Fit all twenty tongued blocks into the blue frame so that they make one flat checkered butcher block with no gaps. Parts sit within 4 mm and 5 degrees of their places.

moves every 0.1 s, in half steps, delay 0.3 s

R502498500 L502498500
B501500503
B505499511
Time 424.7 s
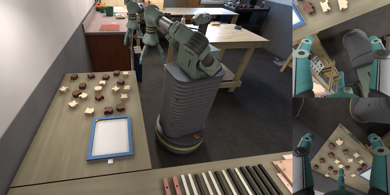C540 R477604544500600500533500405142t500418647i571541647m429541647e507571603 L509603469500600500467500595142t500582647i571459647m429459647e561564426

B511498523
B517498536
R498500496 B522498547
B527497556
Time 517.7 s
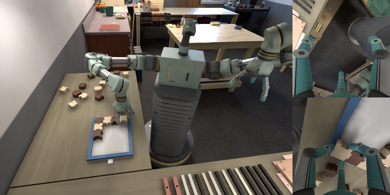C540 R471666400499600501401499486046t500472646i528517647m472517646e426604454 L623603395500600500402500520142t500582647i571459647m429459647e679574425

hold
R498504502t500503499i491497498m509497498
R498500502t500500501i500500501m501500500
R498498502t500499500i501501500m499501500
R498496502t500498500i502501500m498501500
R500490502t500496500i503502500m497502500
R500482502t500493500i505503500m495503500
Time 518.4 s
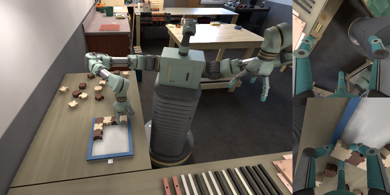C540 R471666400499600501401499486048t500471646i528517647m471518646e426604453 L623603395500600500402500520142t500582647i571459647m429459647e679574425

R500478502t500493500i504502500m496502500
R500478502i502501500m499500500
R502484502t500497501
hold
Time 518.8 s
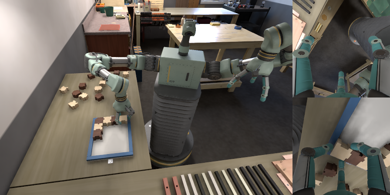C540 R471665400499600501401499486056t500467646i531519647m468519646e426604454 L623603395500600500402500520142t500582647i571459647m429459647e679574425

hold
hold
R500492502
R500486502
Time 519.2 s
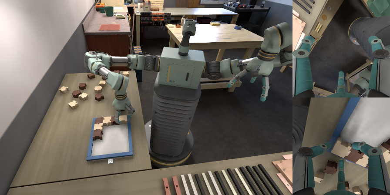C540 R471663400499600501401499486062t500461647i534520647m466520646e426603454 L623603395500600500402500520142t500582647i571459647m429459647e679574425

R500476504500504500500
R497468508500512500500
R495470518500532500500
R492478528500552500500e493494522
R491486538498572502500
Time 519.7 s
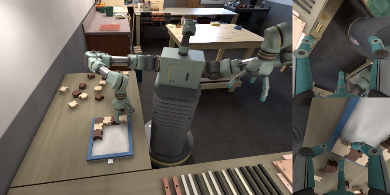C540 R471661400499600501401499486062t500461647i534520647m467520646e427602454 L623603395500600500402500520142t500582647i571459647m429459647e679574425

R489492543500584502500
R489496547500592502500
R489498547500594500500
R489500547500594500500
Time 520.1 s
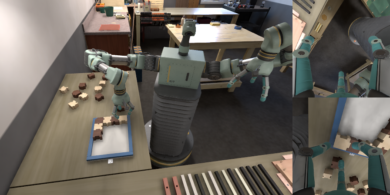C540 R470657404499600501401499512062t500461647i534520647m467520646e425600458 L623603395500600500402500520142t500582647i571459647m429459647e679574425

R487498547498594500500
R487498547500596500500
R487498547500596500500
R489498547500596500500
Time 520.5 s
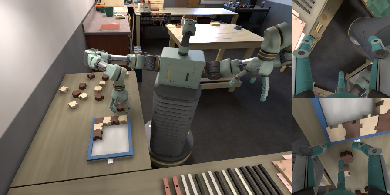C540 R468657411499600501421499562062t500461647i534520647m467520646e422603464 L623603395500600500402500520142t500582647i571459647m429459647e679574425

R489498547500594502500
R489504547500592502500
R489510545500588502500
R491520538498574500500
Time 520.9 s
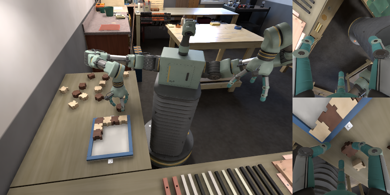C540 R465657419500600501466499594062t500461647i534520647m467520646e420607472 L623603395500600500402500520142t500582647i571459647m429459647e679574425

R492524530498556500500
R495522518500534500500
R499514510
R502506504500506500500
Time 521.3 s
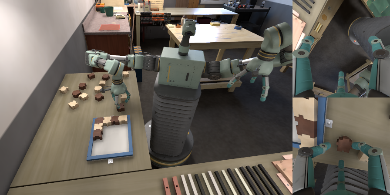C540 R463658426500600501512500599062t500461647i534520647m467520646e418611479 L623603395500600500402500520142t500582647i571459647m429459647e679574425

hold
hold
hold
R500502502
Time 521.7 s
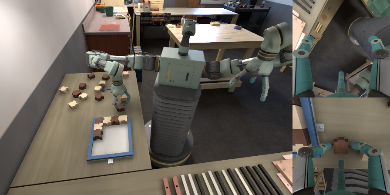C540 R463662429500600500532500595062t500461647i534520647m467520646e417613481 L623603395500600500402500520142t500582647i571459647m429459647e679574425

R500508500
R500518500
R502526500e500502498
R502526502
R502520502
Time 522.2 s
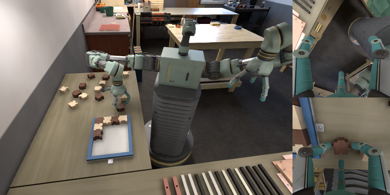C540 R463662429500600500532500595062t500461647i534520647m467520646e417613482 L623603395500600500402500520142t500582647i571459647m429459647e679574425

hold
hold
R500498502
Rt500505500i496497500m503498500
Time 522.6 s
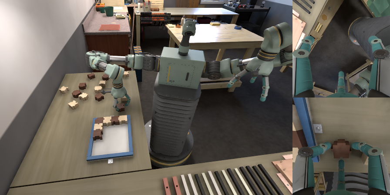C540 R463667428500600500532500595062t500461647i534520647m467520646e417614482 L623603395500600500402500520142t500582647i571459647m429459647e679574425

Rt500512500i490493500m510494500
Rt500513500i490493500m510494500
Rt500510500m510494500
Rt500504498i496497498m502499499
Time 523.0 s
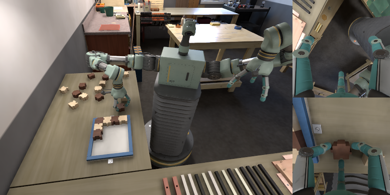C540 R463668428500600500532500595057t500464647i532519647m468519646e417614482 L623603395500600500402500520142t500582647i571459647m429459647e679574425

Rt500507497i490493496m507495497
Rt500512495i485490493m512492494
Rt500513495i484489493m514491494
Ri485489494m513492495
Rm513493495
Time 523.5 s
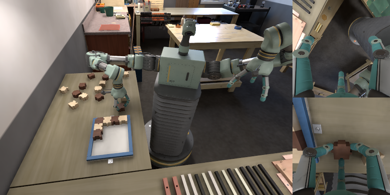C540 R463668428500600500532500595048t500468647i528518647m473516647e417614482 L623603395500600500402500520142t500582647i571459647m429459647e679574425

hold
hold
R500494502
R500486502
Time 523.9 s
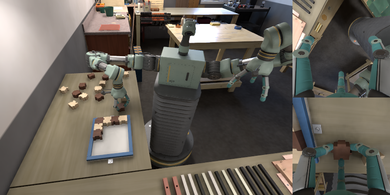C540 R463668428500600500532500595047t500469647i527517647m474515646e417614482 L623603395500600500402500520142t500582647i571459647m429459647e679574425

R502470502
R502454498500496500500
R499440490500488500500i486488494
R494436476500476500500
R487446457500454500500
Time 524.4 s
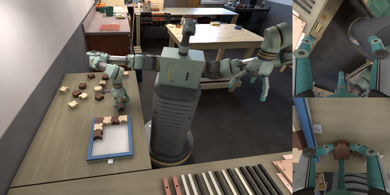C540 R462666429500600500532500595047t500469647i527517647m474515646e417614482 L623603395500600500402500520142t500582647i571459647m429459647e679574425

R482462437500434500500
R479478422500420500500
R476490412498412500500
R474494410498408500500
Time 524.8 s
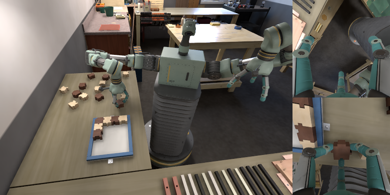C540 R462656425500600500520500598047t500469647i528517647m474515646e418610479 L623603395500600500402500520142t500582647i571459647m429459647e679574425

R474498410498404502500e520472441
R474496410498404502500
R474496410498404502500
R476500412498410500500
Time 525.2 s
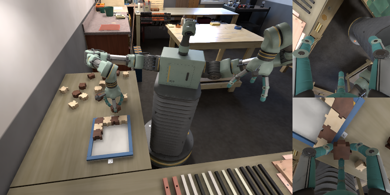C540 R457654411501600500471500596047t500469647i528517647m474515646e420606470 L623603395500600500402500520142t500582647i571459647m429459647e679574425

R477504418498416500500
R482512435498432500500
R487516455498450500500i487488494
R494514478498470500500
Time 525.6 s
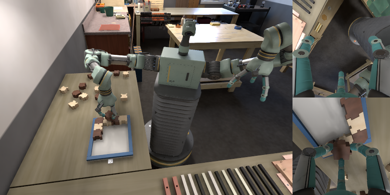C540 R453654397500600500429500571047t500469647i528517647m474515646e425601459 L623603395500600500402500520142t500582647i571459647m429459647e679574425

R497508490
hold
hold
R502498502500500502500
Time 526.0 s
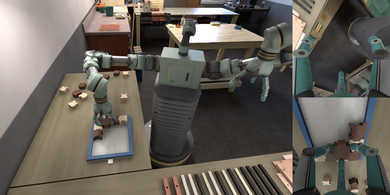C540 R450657386501600500408501539047t500469647i528517647m474516646e427601453 L623603395500600500402500520142t500582647i571459647m429459647e679574425

hold
hold
hold
hold
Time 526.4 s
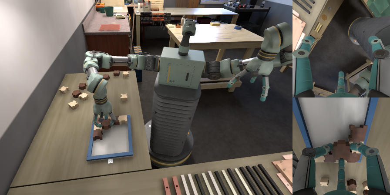C540 R450657385500600499407501536047t500469647i528516647m475516646e427601452 L623603395500600500402500520142t500582647i571459647m429459647e679574425

R500498502500504498500
R500500502500508498500i486488494m511492495
hold
hold
hold
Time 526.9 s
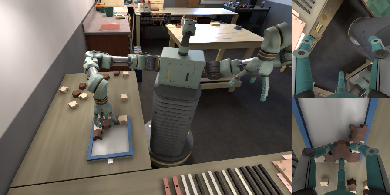C540 R450658385500600500407500537047t500469647i528516647m475516646e428601452 L623603395500600500402500520142t500582647i571459647m429459647e679574425

R500500504500502500500
hold
R500504504500502500500
R500504502
R502506502
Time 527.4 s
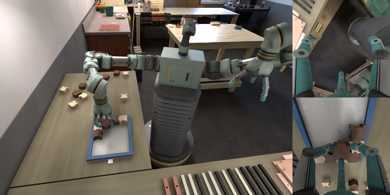C540 R450658385501600500408501539047t500468647i528516647m475515646e427602452 L623603395500600500402500520142t500582647i571459647m429459647e679574425

R502506502m510492496
hold
hold
hold
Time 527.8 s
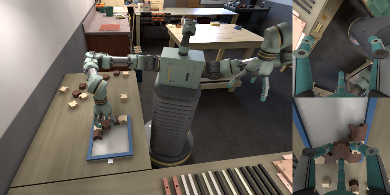C540 R450659385501600500408501540047t500468647i529516647m475515645e427602452 L623603395500600500402500520142t500582647i571459647m429459647e679574425

R500502502
R500508502
R500514502
R500518502500498500500
R500518502m509492497
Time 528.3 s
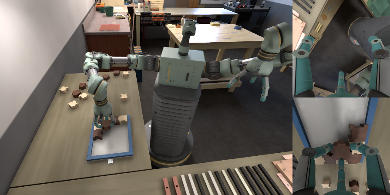C540 R450660385501600500408501540047t500468647i529516647m475515645e427602452 L623603395500600500402500520142t500582647i571459647m429459647e679574425

R500516502
hold
hold
hold
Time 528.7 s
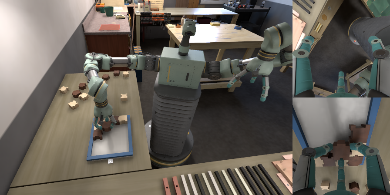C540 R450663385501600500408501539047t500468647i528516646m474515646e427604452 L623603395500600500402500520142t500582647i571459647m429459647e679574425

R500504504t500510497i489492497m507495498
R500500502t500504499i496497499m503498499
Rt500499500i501500500m499500500
R500498502t500498500i502501500m498501500
R500492504t500497500i503502500m497502500
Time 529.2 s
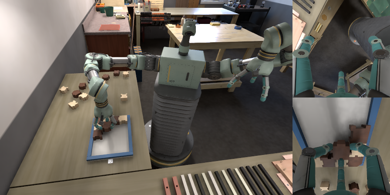C540 R450663385500600499408500539047t500468647i528516646m474515646e427604452 L623603395500600500402500520142t500582647i571459647m429459647e679574425

R500484502t500496500i504502500m496502500
R500474500t500496499i505503500m495503500
R500470494t500497500i503502501m496503501
R495476480500500502500t500499500
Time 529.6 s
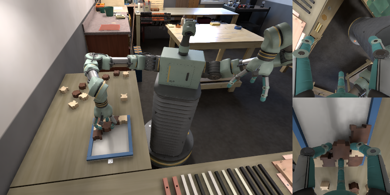C540 R450663385500600500408500539053t500464647i530517646m471516646e427604452 L623603395500600500402500520142t500582647i571459647m429459647e679574425

R488486465
R487494461m499501500
R488500467
R493504481
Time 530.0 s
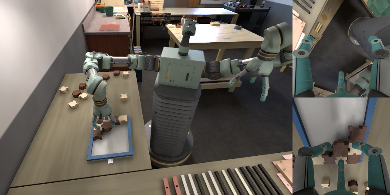C540 R449659383500600500408500539062t500461647i534520647m467519647e428602451 L623603395500600500402500520142t500582647i571459647m429459647e679574425

R496506494
R500510502
R500516504
R500522504
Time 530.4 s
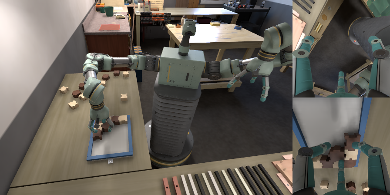C540 R448659377500600500408500539062t500461647i534520647m466519647e430601446 L623603395500600500402500520142t500582647i571459647m429459647e679574425

R500526504
R500524504
R500518504m498500501
R500518504
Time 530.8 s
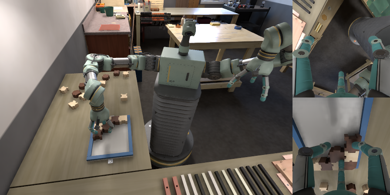C540 R447662378500600500408500539062t500461647i534520647m467519646e430603446 L623603395500600500402500520142t500582647i571459647m429459647e679574425

hold
hold
R500520504
R500522504m498500502
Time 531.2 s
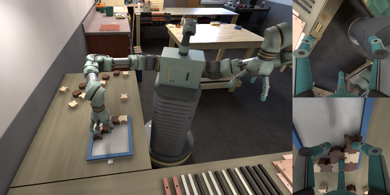C540 R447663378499600499408499539062t500461647i534520646m467519646e430604446 L623603396500600500402500520142t500582647i571459647m429459647e679574425

R500524504
R500526504i499499501m497500502
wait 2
R500508504t500497500i502500501m494501503
R498490506500502496500
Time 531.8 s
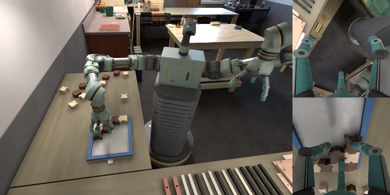C540 R448663378498600500408499539062t500461647i534520646m467520646e430604446 L623603395500600500402500520142t500582647i571459647m429459647e679574425

R497474510500504496500i503500501m493502503
R495464520498512498500m493502502
R489462543498528498500i501501500m499501499
R481470571498548500500m502500498
R471484596500570500500m503499498
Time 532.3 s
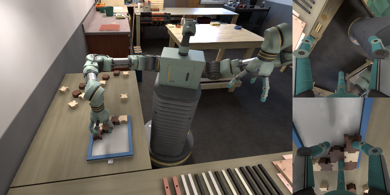C540 R447661378500600501409499540068t500458647i536520647m462521649e430603446 L623603395500600501402500520142t500582647i571459647m429459647e679574425

R464492612500584500500
R462498622500592500500
R459498626500594500500
R461498628502594500500
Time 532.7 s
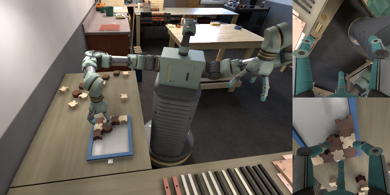C540 R444657390500600500424500565068t500458647i537521647m463521647e426602456 L623603395500600500402500520142t500582647i571459647m429459647e679574425

R461496626502594500500
R461498626502594500500
R461498626500594500500
R461498626500594500500
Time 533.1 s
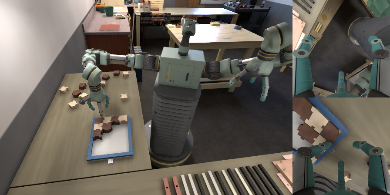C540 R436657411500600499470500595068t500458647i537521647m464520647e419608476 L623603395500600500402500520142t500582647i571459647m429459647e679574425

R463498626500594500500
R463498626502594500500
R463498626502594498500
R462498624502594498500
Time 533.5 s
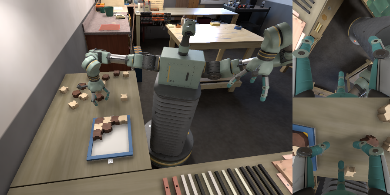C540 R430657432500600499525501597068t500458647i537521647m464520647e417617497 L623603395500600500402500520142t500582647i571459647m429459647e679574425

R462500624502592500500e535528609
R462504622502590500500e541510607
R464508616502586500500e547496607
R471516596502572500500e544498589
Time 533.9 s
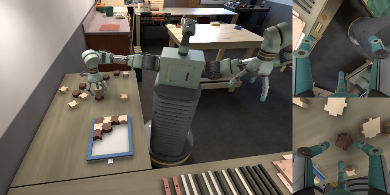C540 R423657453500600499573500569068t500458647i537521647m464520647e420627515 L623603395500600500402500520142t500582647i571459647m429459647e679574425

R481520571502552500500e536504567
R489520541502530502500e522502536
R495514520e511498517
hold
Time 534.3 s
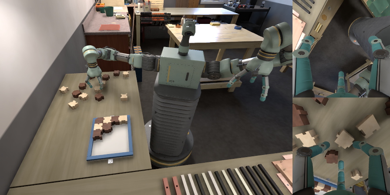C540 R417659470500600500595500531068t500458647i537521647m464520647e428629534 L623603395500600500402500520142t500582647i571459647m429459647e679574425

R502502502500502500500
hold
hold
hold
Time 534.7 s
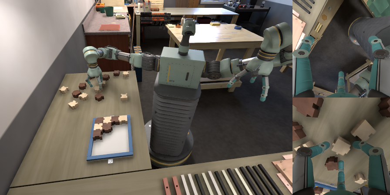C540 R416662476500600501598500518068t500458647i537521647m464520647e431629539 L623603395500600500402500520142t500582647i571459647m429459647e679574425

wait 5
R502500500
R502506500
R504518500e504498506
R502528500e505498510
R502528502e505496508
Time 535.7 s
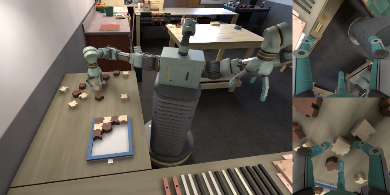C540 R416662475500600500598500517068t500458647i537521647m464520647e431629539 L623603395500600500402500520142t500582647i571459647m429459647e679574425

R502520502e504500506
R502508502e502496502
hold
hold
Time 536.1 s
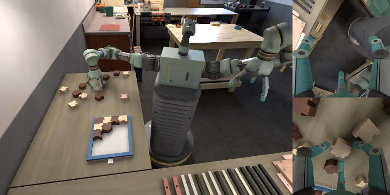C540 R416666475500600500598500518068t500458647i537521647m464520647e432629540 L623603395500600500402500520142t500582647i571459647m429459647e679574425

Rt500504500i496498499m504498500
Rt500512500i489494499m511494500
Rt500512500i489494500
Rt500513500i490494500m511494500
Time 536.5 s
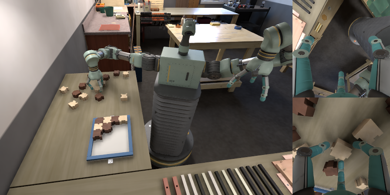C540 R416668475500600500598500518068t500458647i537521647m464520647e432628541 L623603395500600500402500520142t500582647i571459647m429459647e679574425

Rt500502499i499499499m502499499
Rt500505498i494496497m507496497
Rt500509496i488493495m512493495
Rt500512496i484491494m515491494
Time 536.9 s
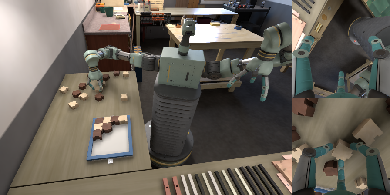C540 R416668475500600500598500518050t500468648i529517647m471516647e432628541 L623603395500600500402500520142t500582647i571459647m429459647e679574425

Ri485492495
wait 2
R502494502
R502486502
R502470500
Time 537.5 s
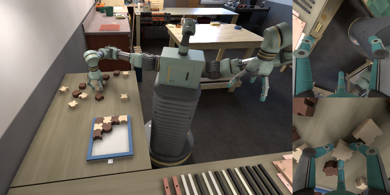C540 R416668475500600500598500518047t500469646i528516646m472516646e432628541 L623603395500600500402500520142t500582647i571459647m429459647e679574425

R502452498500498500500e492464493
R507440484500492500500
R510436467500486500500e480450467
R519444433500474500500e464456435
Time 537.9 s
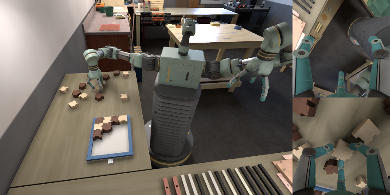C540 R416665475500600500598500518047t500469646i528516646m472516646e432628540 L623603395500600500402500520142t500582647i571459647m429459647e679574425

R525460401500462500500
R531478370500450500500
R536490350500442500500
R539496340500438500500
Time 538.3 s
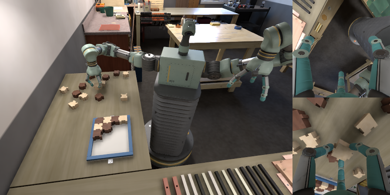C540 R417656470500600500597500525047t500469646i528516646m472516646e429620536 L623603395500600500402500520142t500582647i571459647m429459647e679574425

R539498336500436500500
R539496336498436500500e478516322 Le500500498
R541496336498436500500e496504325
R541494336498436500500e509486332
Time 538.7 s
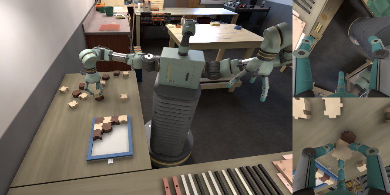C540 R423654443500600501582500558047t500469646i528516646m472516646e419618512 L623603395500600500402500520142t500582647i571459647m429459647e679574425

R541496336500436500500e521476335
R539496338500438502500
R539496338498438502500i485493495m515493495
R539496338498438500500
